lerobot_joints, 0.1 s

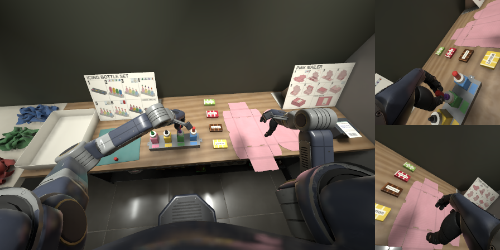R joints 92 39 -67 117 37 -88 11, 410 -400 216, 0 0 -100, 97 -25 0, 68, tips 15 5 124, 24 88 125, 7 88 125, -10 41 66, -22 39 59. L joints 30 54 -83 103 32 -75 40, 474 8 172, 0 0 -100, -89 46 0, 9, tips 15 -34 125, 24 -56 126, 6 -60 125, -11 -43 56, -22 -41 51. Torso joints 720. Base. Camera 105 -6 710, 57 -4 -82, -7 -100 0
{"right_j1.pos": 92.0, "right_j2.pos": 39.2, "right_j3.pos": -66.9, "right_j4.pos": 116.6, "right_j5.pos": 36.8, "right_j6.pos": -88.5, "right_j7.pos": 10.9, "right_grip.pos": 71, "right_thumb_x.pos": 14.7, "right_thumb_y.pos": 5.1, "right_thumb_z.pos": 124.5, "right_index_x.pos": 23.8, "right_index_y.pos": 87.9, "right_index_z.pos": 125.1, "right_middle_x.pos": 6.5, "right_middle_y.pos": 88.2, "right_middle_z.pos": 125.2, "right_ring_x.pos": -10.3, "right_ring_y.pos": 40.5, "right_ring_z.pos": 65.5, "right_little_x.pos": -21.6, "right_little_y.pos": 39.5, "right_little_z.pos": 59.2, "left_j1.pos": 29.7, "left_j2.pos": 53.6, "left_j3.pos": -82.9, "left_j4.pos": 103.1, "left_j5.pos": 31.6, "left_j6.pos": -74.5, "left_j7.pos": 40.0, "left_grip.pos": 9, "left_thumb_x.pos": 15.0, "left_thumb_y.pos": -34.1, "left_thumb_z.pos": 124.5, "left_index_x.pos": 23.6, "left_index_y.pos": -56.3, "left_index_z.pos": 125.6, "left_middle_x.pos": 5.6, "left_middle_y.pos": -59.6, "left_middle_z.pos": 125.4, "left_ring_x.pos": -10.5, "left_ring_y.pos": -42.6, "left_ring_z.pos": 55.9, "left_little_x.pos": -21.7, "left_little_y.pos": -41.3, "left_little_z.pos": 51.1, "t1.pos": 719.5, "forward.pos": 0.0, "left.pos": 0.0, "turn_left.pos": 0.0}

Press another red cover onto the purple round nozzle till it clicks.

{"right_j1.pos": 92.0, "right_j2.pos": 39.2, "right_j3.pos": -66.9, "right_j4.pos": 116.6, "right_j5.pos": 36.8, "right_j6.pos": -88.5, "right_j7.pos": 10.9, "right_grip.pos": 71, "right_thumb_x.pos": 15.3, "right_thumb_y.pos": 4.8, "right_thumb_z.pos": 124.0, "right_index_x.pos": 23.7, "right_index_y.pos": 88.1, "right_index_z.pos": 125.1, "right_middle_x.pos": 6.5, "right_middle_y.pos": 88.4, "right_middle_z.pos": 125.3, "right_ring_x.pos": -10.3, "right_ring_y.pos": 40.6, "right_ring_z.pos": 65.1, "right_little_x.pos": -21.4, "right_little_y.pos": 39.8, "right_little_z.pos": 58.7, "left_j1.pos": 30.0, "left_j2.pos": 53.2, "left_j3.pos": -83.2, "left_j4.pos": 103.4, "left_j5.pos": 31.3, "left_j6.pos": -74.5, "left_j7.pos": 40.1, "left_grip.pos": 0, "left_thumb_x.pos": 16.3, "left_thumb_y.pos": -45.9, "left_thumb_z.pos": 120.6, "left_index_x.pos": 22.3, "left_index_y.pos": -50.7, "left_index_z.pos": 123.7, "left_middle_x.pos": 5.6, "left_middle_y.pos": -52.7, "left_middle_z.pos": 122.5, "left_ring_x.pos": -10.8, "left_ring_y.pos": -42.8, "left_ring_z.pos": 55.4, "left_little_x.pos": -21.2, "left_little_y.pos": -40.7, "left_little_z.pos": 51.3, "t1.pos": 719.5, "forward.pos": 0.0, "left.pos": 0.1, "turn_left.pos": 0.0}
